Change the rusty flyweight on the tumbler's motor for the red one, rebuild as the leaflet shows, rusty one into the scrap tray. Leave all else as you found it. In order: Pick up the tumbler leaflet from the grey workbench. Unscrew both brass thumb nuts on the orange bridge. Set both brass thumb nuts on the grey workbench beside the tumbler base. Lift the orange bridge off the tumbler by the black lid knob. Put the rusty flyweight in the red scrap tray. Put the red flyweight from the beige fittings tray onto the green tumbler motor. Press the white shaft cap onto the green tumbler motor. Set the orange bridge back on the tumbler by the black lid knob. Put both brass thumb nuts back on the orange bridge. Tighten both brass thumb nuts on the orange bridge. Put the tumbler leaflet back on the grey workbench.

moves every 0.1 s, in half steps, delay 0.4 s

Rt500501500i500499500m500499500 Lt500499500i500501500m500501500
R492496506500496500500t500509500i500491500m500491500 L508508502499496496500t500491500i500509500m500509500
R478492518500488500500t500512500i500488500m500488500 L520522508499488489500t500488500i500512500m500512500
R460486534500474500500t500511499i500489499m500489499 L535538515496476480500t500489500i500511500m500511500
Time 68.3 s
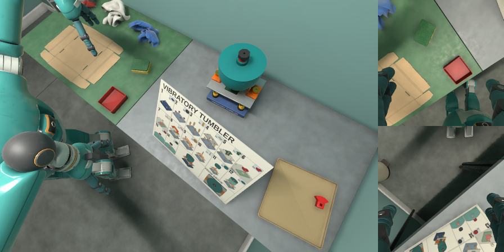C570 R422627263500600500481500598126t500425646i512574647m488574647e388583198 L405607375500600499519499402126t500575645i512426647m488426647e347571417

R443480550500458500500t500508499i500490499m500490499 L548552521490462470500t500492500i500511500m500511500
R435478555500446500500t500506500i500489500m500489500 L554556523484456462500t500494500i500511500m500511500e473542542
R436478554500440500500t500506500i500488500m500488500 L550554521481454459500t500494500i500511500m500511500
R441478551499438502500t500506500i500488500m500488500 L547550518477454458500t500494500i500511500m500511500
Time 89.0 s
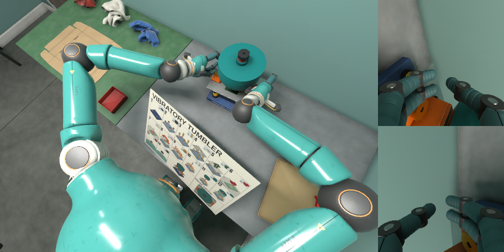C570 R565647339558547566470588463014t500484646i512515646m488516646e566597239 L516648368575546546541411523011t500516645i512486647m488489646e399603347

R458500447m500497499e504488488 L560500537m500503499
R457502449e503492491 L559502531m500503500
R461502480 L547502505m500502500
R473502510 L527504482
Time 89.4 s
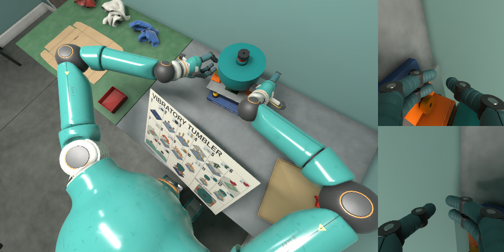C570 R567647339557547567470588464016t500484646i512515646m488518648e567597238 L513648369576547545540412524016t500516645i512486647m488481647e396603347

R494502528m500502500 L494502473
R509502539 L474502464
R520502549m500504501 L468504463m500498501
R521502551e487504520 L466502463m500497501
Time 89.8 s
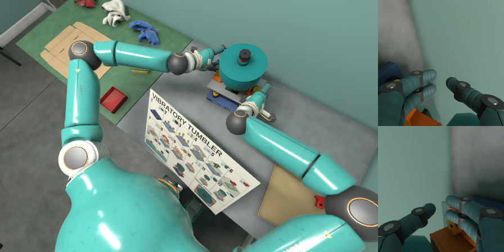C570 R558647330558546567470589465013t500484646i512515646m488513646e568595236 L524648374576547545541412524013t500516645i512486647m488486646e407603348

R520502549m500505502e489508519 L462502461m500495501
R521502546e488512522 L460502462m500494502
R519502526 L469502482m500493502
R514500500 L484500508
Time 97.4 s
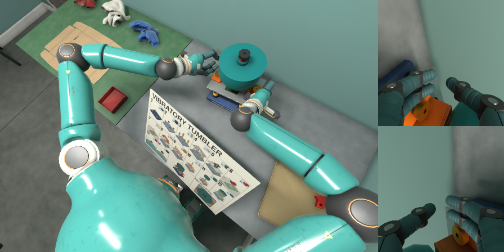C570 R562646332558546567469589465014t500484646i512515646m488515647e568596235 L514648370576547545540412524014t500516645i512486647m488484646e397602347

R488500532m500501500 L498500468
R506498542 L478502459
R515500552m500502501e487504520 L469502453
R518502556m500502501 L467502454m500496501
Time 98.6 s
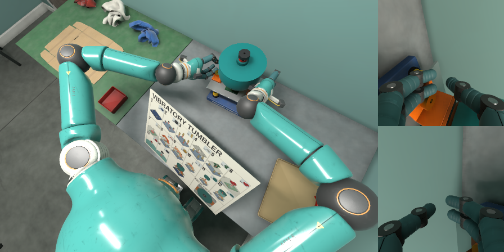C570 R568647342557547567471588463015t500484646i512515646m488517647e566598239 L512648366576547546541412523013t500516645i512486647m488486646e396603347

R459502482 L548500500m500501500
R467502515 L528502474
R490502533 L498502468
R505500544m500501500 L480502458
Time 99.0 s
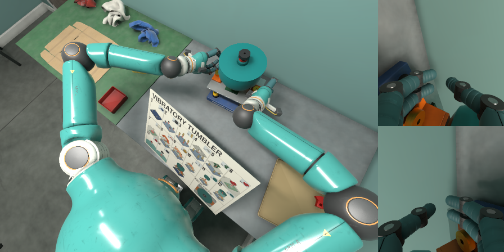C570 R563647333558546567470589465015t500484646i512515646m488516647e568597235 L519648373576547546540412524014t500516645i512486647m488484647e402603348

R515500552 L470502455
R517500554m500501500 L467502454
R515500552e487508523 L466502453m500496501e472494494
R516500549m500501501e487506520 L464500457
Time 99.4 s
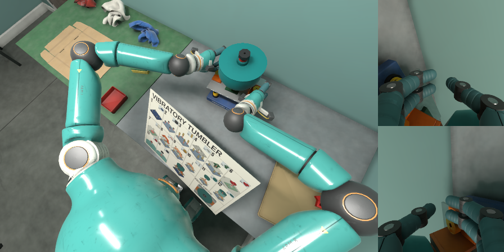C570 R558647332559547565469588465014t500484646i512515646m488514646e567596238 L523648373575547546541412523013t500516645i512486647m488486646e407603348

R519500526 L470500479m500494501
R518500498 L482500509
R496498469 L512500528m500495501
R472498451 L543498539m500499500
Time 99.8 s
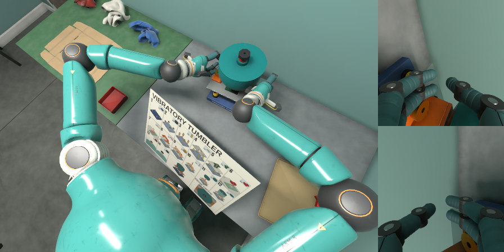C570 R565647339558547566470588463014t500484646i512515646m488515646e566597239 L516648368575547547541412522012t500516645i512486647m488489646e399603347

R458500447m500499500e504484485 L560500537m500501500
R456502452 L557500532m500502500
R457500483 L547502502m500501500e550496503
R467500515 L529502476e534498501
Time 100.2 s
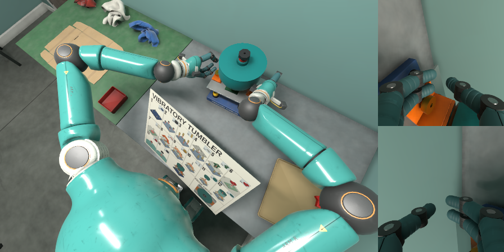C570 R567647339557547567470588464015t500484646i512515646m488516647e568598237 L512648369576547545540412524014t500516645i512486647m488483647e396603347

R490500533 L498500468
R507500543m500501500 L478500459m500499500
R515500552 L469500453
R518500553 L467502454m500497501
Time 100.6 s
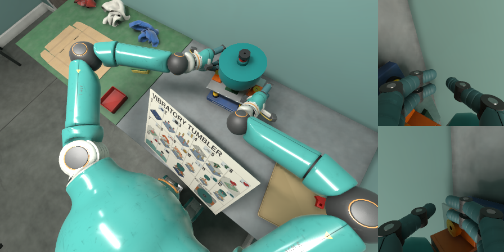C570 R558647331558546567470589465014t500484646i512515646m488515647e568595236 L524648374576547545541412524013t500516645i512486647m488486646e407603348

R515500552 L466502453
R518500548 L465500454m500495501
R519500526e497506507 L471500481m500495501
R516500494e505494489 L479500509m500495501
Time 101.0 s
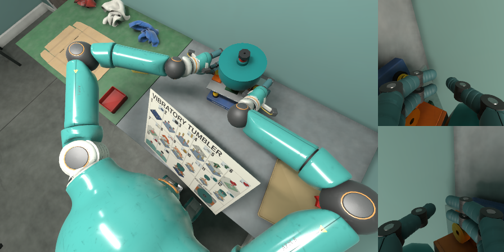C570 R562647336559547565470588464014t500484646i512515646m488515646e566596238 L520648370576547546541412522012t500516645i512486647m488488646e403603348

R488498457 L497498521
R460498436m500499500 L515496523m500499500e516494502
R465496454 L518496512m500502500
R486500483 Lm500502499
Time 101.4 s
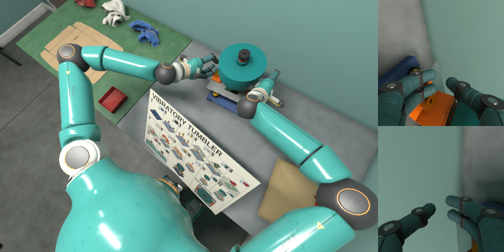C570 R568647342557547567471588463015t500484646i512515646m488516647e566598239 L512648366576547546541412523013t500516645i512486647m488486646e396603347

hold
hold
R491502489 L539502522
R480502480 L573502538
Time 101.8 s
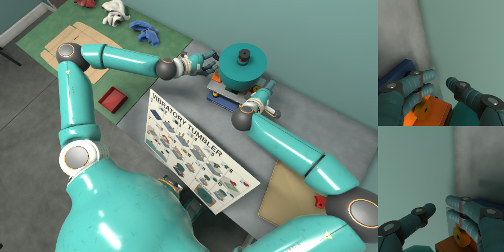C570 R562646332558546567470589465014t500484646i512515646m488515647e568596235 L514647369576547545540412524014t500516645i512486647m488483647e397602347

R472502497 L565502512
R471500522 L536502478e537498502
R489500534 L498500468
R506500542 L479500457m500499501
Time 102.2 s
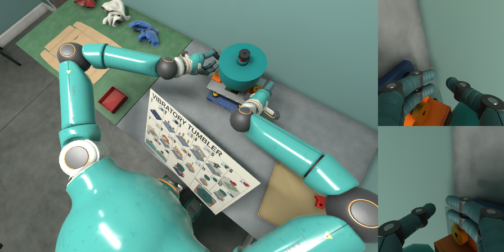C570 R561646331558546567469589465014t500484646i512515646m488515647e568596235 L516648372576547546540412524014t500516645i512486647m488485646e400603347

R516500549e487504520 L469502453
R518500553 L467502454
R515500552 L466500453m500497501
R517500547 L466502456m500496501
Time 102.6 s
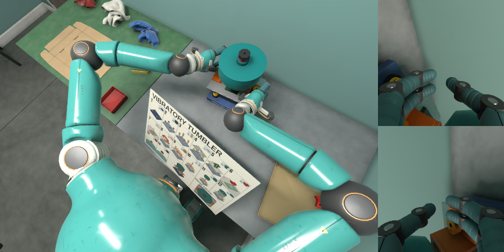C570 R559647332560547565469588465014t500484646i512515646m488514646e567596238 L524648373575547546541412523013t500516645i512486647m488486646e407603348

R518498524 L471500481
R517498496 L483500511m500496501
R496498469 L512500528m500496500
R472500451e506488484 L541500537m500499500e540498507
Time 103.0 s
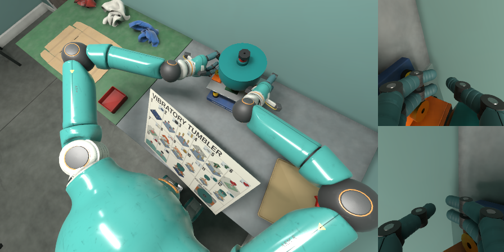C570 R565647340558547566470588463014t500484646i512515646m488515646e566597239 L516648367575547547541412522012t500516645i512486647m488487646e399603347

R459500445e503484486 L560500537m500501499e560494508
R455500450e500488493 L559498531e559500506
R457500483 L544500502m500501500
R465500516 L527500475
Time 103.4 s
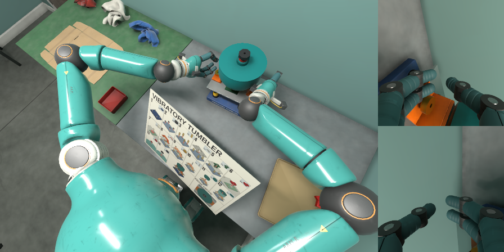C570 R567647339557547567470588464014t500484646i512515646m488515647e568598237 L512648369576547545540412524014t500516645i512486647m488483647e396603347

R492500534 L498500468
R507500543 L480500458
R516500549 L469500453m500499500
R517500551e487504520 L466500453
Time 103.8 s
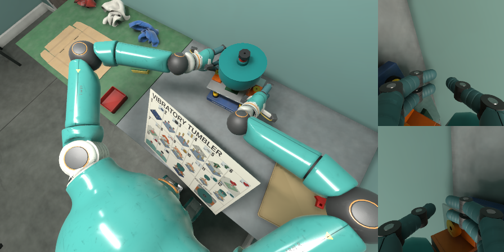C570 R558647330558546567470589465014t500484646i512515646m488515647e568596236 L524648374576547545541412524014t500516645i512486647m488485646e407603348

R515500552 L465500451m500497501
R518498548 L467500457m500496501
R520500523 L471500481
R517500496 L482500509m500496500e484492494
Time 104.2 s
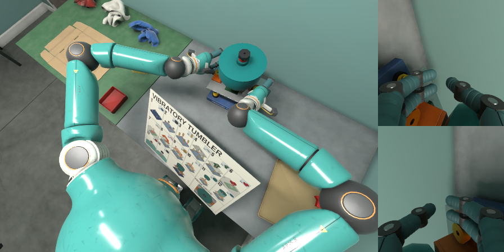C570 R562647336559547566470588464014t500484646i512515646m488515646e567597238 L520648370575547546541412522012t500516645i512486647m488488646e403603348

R496498469m500498500 L512500528
R472500451 L541498537m500499500
R459500445e504486485 L560500537m500501500
R456502452 L560500532
